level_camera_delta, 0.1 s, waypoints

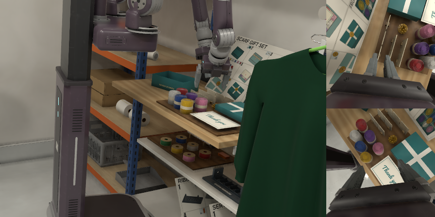R 220 420 1685, -4 87 49, 99 -1 10, 94. L 255 454 1984, 25 92 -31, -78 1 -62, 22. Base. Camera 568, 3 30 95, 99 -10 0

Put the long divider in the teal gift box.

R500500501500500501500 L517521482502511502500 B500500500
